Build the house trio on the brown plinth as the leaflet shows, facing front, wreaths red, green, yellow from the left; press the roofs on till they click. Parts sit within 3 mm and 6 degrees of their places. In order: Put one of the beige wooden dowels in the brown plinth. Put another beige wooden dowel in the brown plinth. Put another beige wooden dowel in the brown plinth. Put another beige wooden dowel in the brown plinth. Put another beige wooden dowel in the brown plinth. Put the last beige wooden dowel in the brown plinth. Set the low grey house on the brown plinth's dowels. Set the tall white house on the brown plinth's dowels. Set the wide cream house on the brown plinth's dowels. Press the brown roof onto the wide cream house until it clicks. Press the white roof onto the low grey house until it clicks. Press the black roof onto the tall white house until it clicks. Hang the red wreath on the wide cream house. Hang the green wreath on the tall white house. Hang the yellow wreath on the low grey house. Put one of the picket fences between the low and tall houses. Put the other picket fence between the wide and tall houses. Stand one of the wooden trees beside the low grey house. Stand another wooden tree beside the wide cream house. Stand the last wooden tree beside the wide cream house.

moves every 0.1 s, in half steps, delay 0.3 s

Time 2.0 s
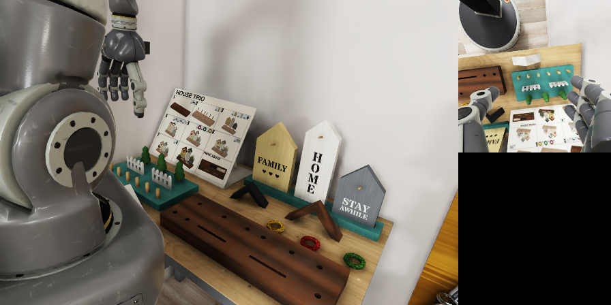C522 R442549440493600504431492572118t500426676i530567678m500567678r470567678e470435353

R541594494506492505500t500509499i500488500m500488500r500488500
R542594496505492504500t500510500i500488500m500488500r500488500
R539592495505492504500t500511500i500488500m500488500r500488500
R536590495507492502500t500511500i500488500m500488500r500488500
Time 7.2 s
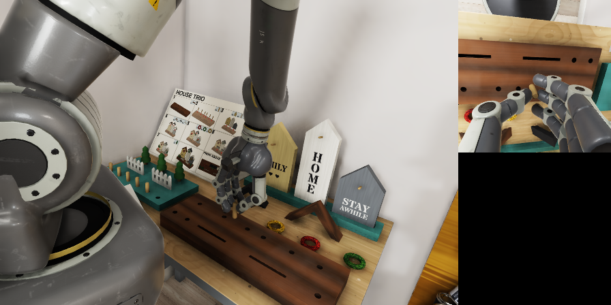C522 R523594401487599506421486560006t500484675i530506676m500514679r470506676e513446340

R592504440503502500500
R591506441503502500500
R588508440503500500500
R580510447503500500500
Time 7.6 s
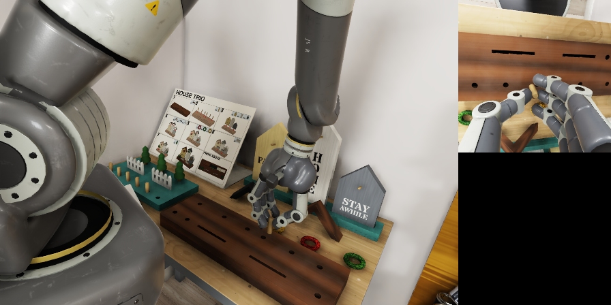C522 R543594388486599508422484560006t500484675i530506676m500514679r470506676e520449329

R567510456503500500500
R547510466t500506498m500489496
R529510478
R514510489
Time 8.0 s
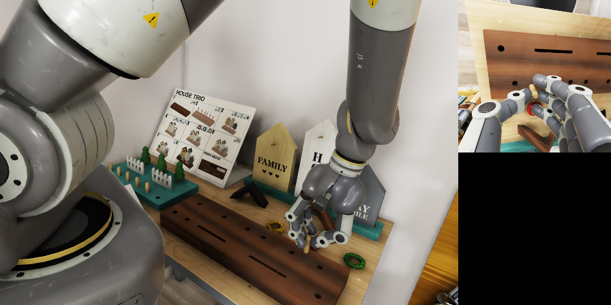C522 R561596376485598511422481560006t500484675i530506676m500514679r470506676e528455320

R508504497
hold
hold
R498500501502500499500
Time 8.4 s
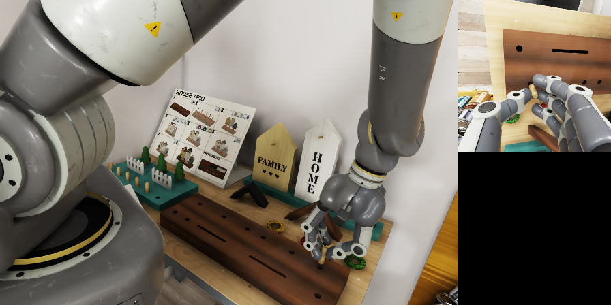C522 R565598373485598511422481560006t500484675i530506676m500513679r470506676e530457318

hold
hold
R500506500
R498512501
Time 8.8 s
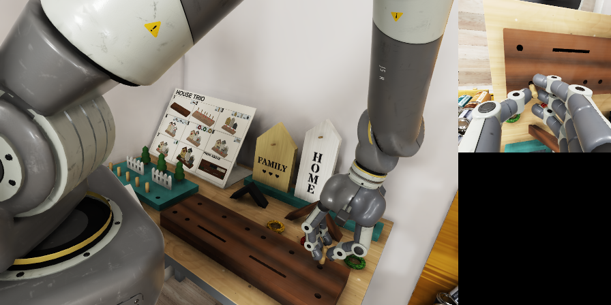C522 R565598373485598512422481560006t500484675i530506676m500513679r470506676e530456318

R498516501
R500514500
R500512500
R500508500
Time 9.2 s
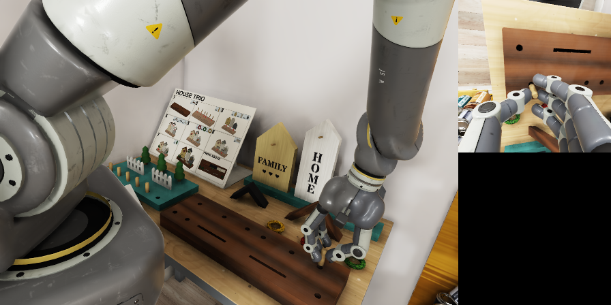C522 R565600374485598512422481560006t500484675i530506676m500513679r470506676e531458318

R500504500
hold
hold
R500506500
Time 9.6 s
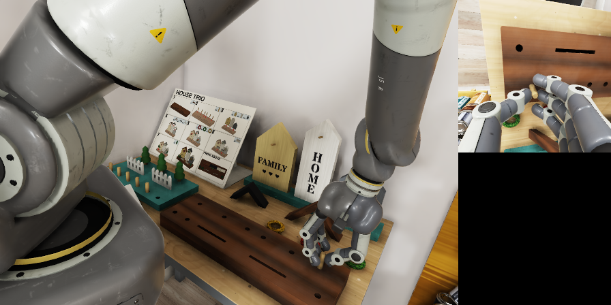C522 R565602374485598512422481560006t500484675i530506676m500513679r470506676e532459319

R500512500
R500516500
R500514500t500505498m500491496
Rt500502500m500497499
Rt500499500i500501500m500501500r500501500
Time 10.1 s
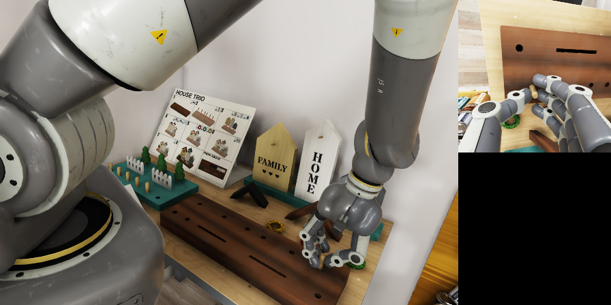C522 R565604374485598512422481560006t500484675i530506676m500513679r470506676e533460319

Rt500498500i500503500m500502500r500503500
Rt500497500i500504500m500503500r500504500
Rt500495499i500505500m500504499r500505500
Rt500494500i500510501m500505499r500510501
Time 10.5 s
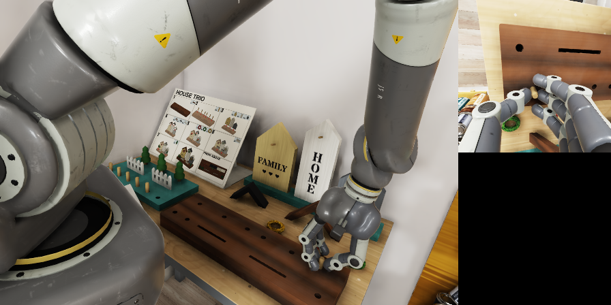C522 R565605374485598512422481560009t500483676i530506676m500515679r470506676e533461319

Rt500498500i500510501r500510501
Ri500508502m500502500r500508502
hold
Ri500502501r500502501
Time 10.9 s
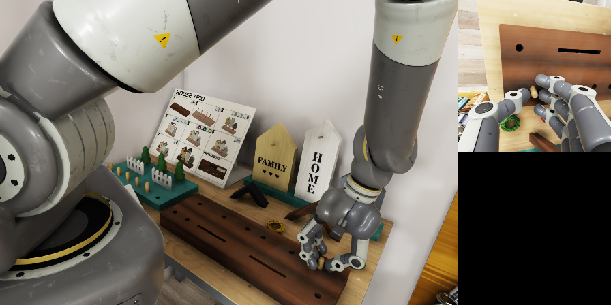C522 R565605374485598512422481560018t500478675i530514676m500519678r470514676e533461319

hold
hold
R500490500
R500480500
R500466500
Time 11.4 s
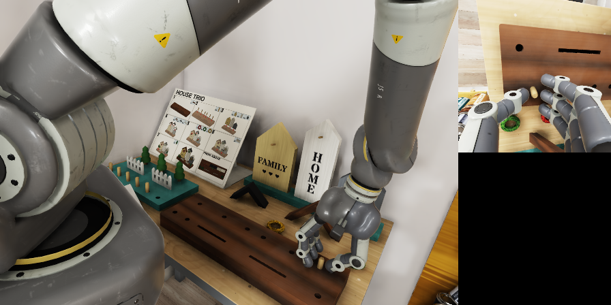C522 R565605374485598512422481560019t500478676i530519678m500520678r470519678e533461319

R497456502
R483460511
R464472522
R442482539
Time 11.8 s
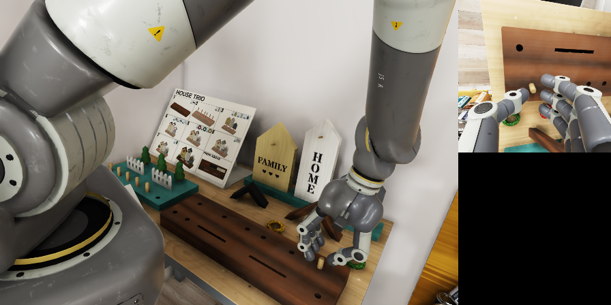C522 R565598374486598512422482560019t500478676i530519678m500520678r470519678e530456318

R426490551
R415496557501500502500
R409498559
R408500560501500502500
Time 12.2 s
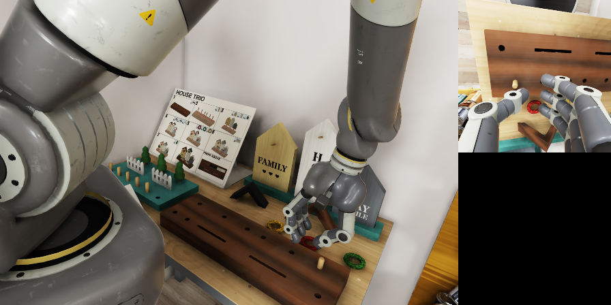C522 R553594381486598512422482560019t500478676i530519678m500520678r470519678e524451322

R406504562502500503500
R408506560
R409506559t500496500i500504500m500503500r500504500
R408506560502500503500
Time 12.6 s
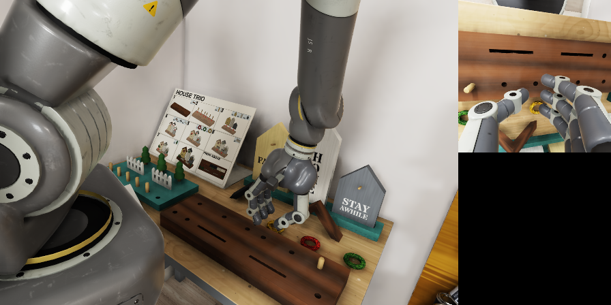C522 R533594395485598513422480559019t500478676i530519678m500520678r470519678e518448331

R406506562
R409506559
R406506559e465498559
R405504557e459500559
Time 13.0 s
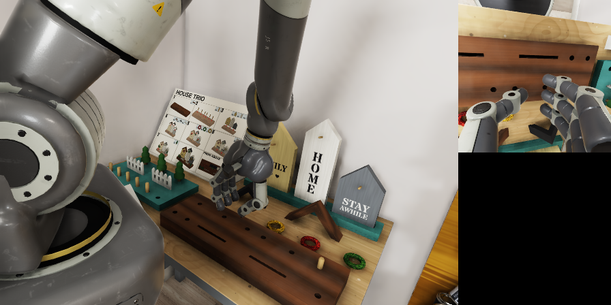C522 R512596408483598513422479559024t500475676i530523678m500523678r470523678e514448342

R406502559e458502557
R408502558e455504557
R406502559
R405504557500498500500
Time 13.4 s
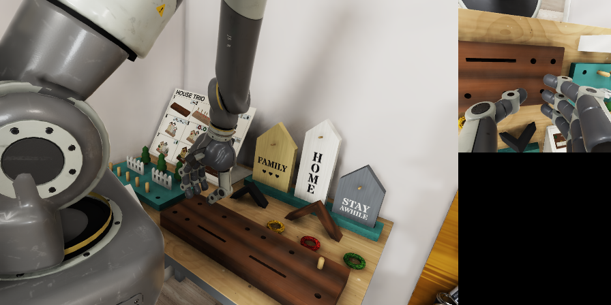C522 R491597421483598513422479559025t500474676i530523678m500523678r470523678e505448356

R405504557499498498500
R407506556499500498500
R410506556
R425506547499500498500
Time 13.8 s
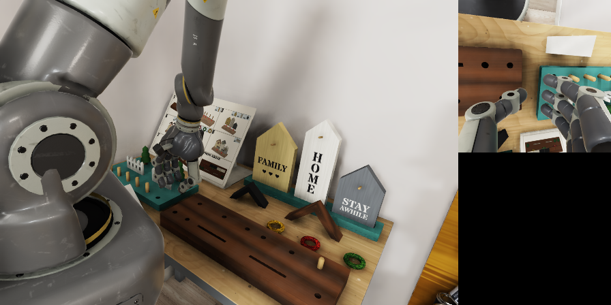C522 R468598435484598512422480559026t500474676i530523678m500523678r470523678e493450369

R441508535
R461510525
R478510514
R492506506
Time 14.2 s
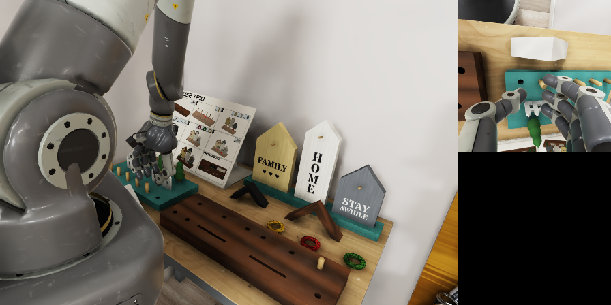C522 R454599444485598511422481559026t500474676i530523678m500523678r470523678e483453378

hold
hold
R502506499
R502514499t500504500i500496500m500495500r500496500
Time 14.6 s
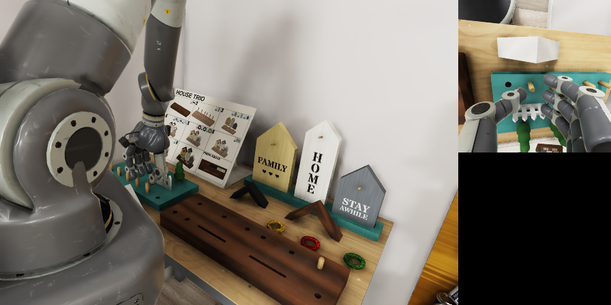C522 R451601446485598511422481559026t500474676i530523678m500523678r470523678e481455381

R501522502t500505500i500495500m500494500r500495500
R501528502
R501524502t500505500i500495500m500494500r500495500
R502518499t500505500i500495500m500494500r500495500
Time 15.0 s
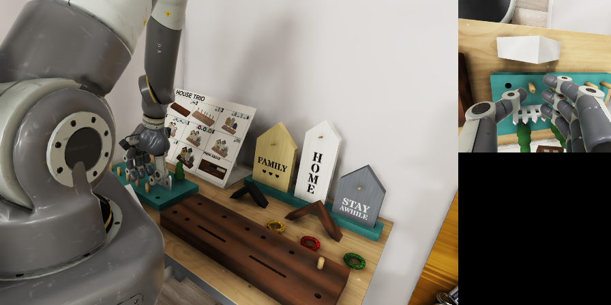C522 R451604446484598511422481559020t500477676i530521678m500520678r470521678e481457382

Ri500495500m500494500r500495500
Rt500505500i500495500m500494499r500495500
Rt500499500i500495500m500499499r500495500
Ri500495500r500495500
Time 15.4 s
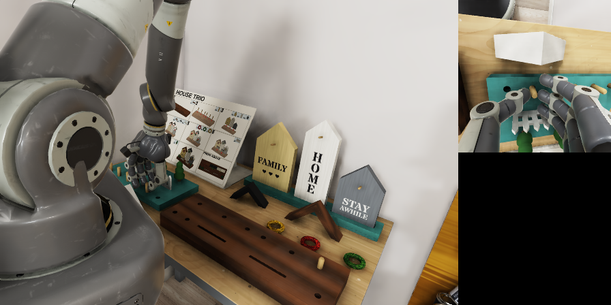C522 R451608446484598511422481559009t500482676i530515678m500514679r470515678e481459385

Ri500495500r500495500
Rt500503499i500500499m500498499r500500499
Rt500506498i500500499m500497499r500500499
hold
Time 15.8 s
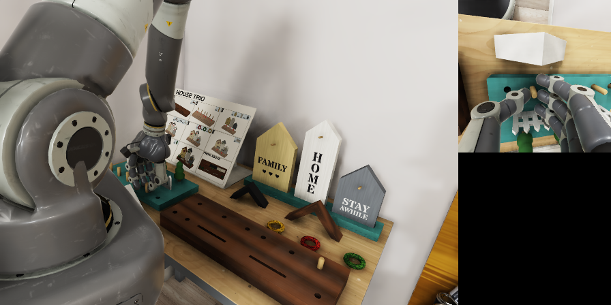C522 R451608446485598511422481559010t500481676i530510678m500514678r470510678e481459385

hold
R500492500m500496499
R500482500
R502472499i500499500m500495499r500499500
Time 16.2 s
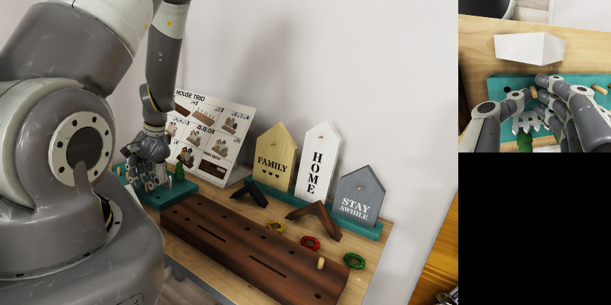C522 R451608446485598511422481559008t500483675i530510677m500514678r470510677e481459385

R506468495t500504499
R519472485499500498500m500495498
R537476472
R556480458497500500500t500505499m500494498
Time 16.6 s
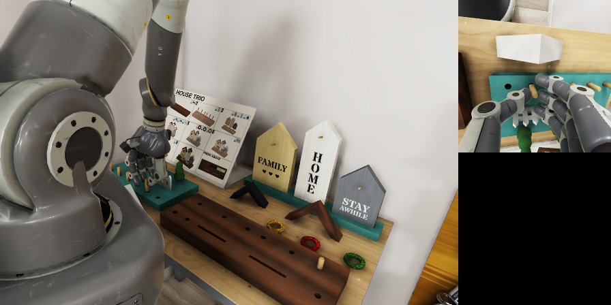C522 R452602446485598512422481559008t500483675i530509677m500514679r470509677e481456381

R574480449494500499500t500505498i500499500r500499500
R582484443t500506498
R585488440494498499500i500498499m500493497r500498499
R588490443t500507497m500492497
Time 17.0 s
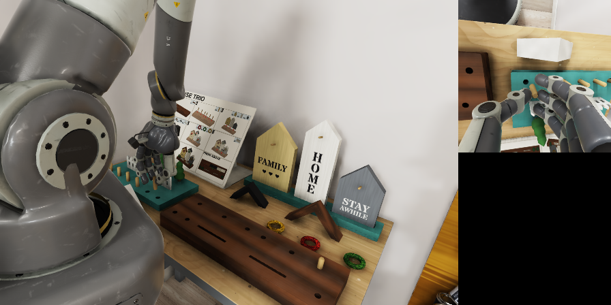C522 R466597436486599509422483560007t500484676i530508677m500514679r470508677e487450373

R590492446496500498500t500507497i500498499m500491497r500498499
R592492445496500498500t500508497
R592494445
R592494450497500500500
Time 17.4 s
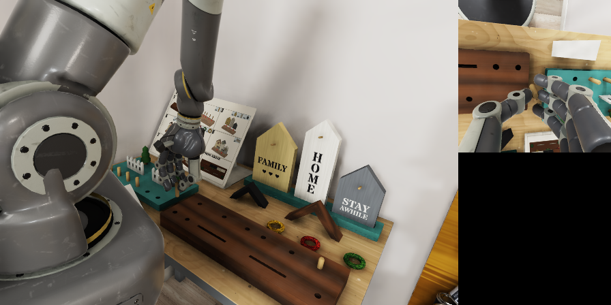C522 R483595425486599507421485560007t500484675i530507676m500514679r470507676e496447362

R594496451m500490497
R594498451500502500500
R594500448501502502500e533502457
R593500447501500502500
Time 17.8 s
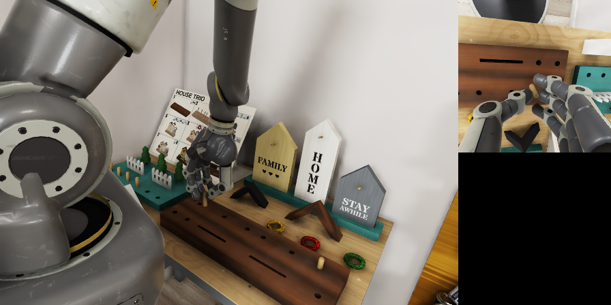C522 R503594413486599506421486560006t500485675i530506676m500515679r470506676e504446352

R593502447503500500500
R592504445
R590506444503502500500
R588506443503500500500
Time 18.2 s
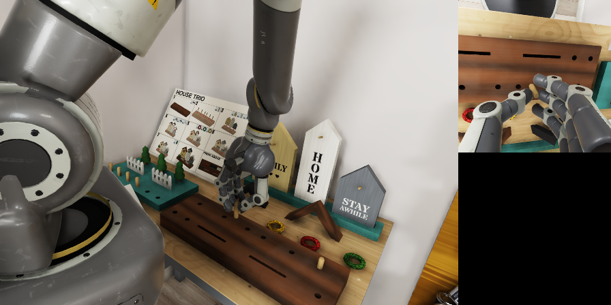C522 R524594402485599508422483560006t500485675i530506676m500515679r470506676e512447341

R582508443503500500500
R568510453503500500500t500506498i500499500m500489496r500499500
R552512463
R535510476502500499500
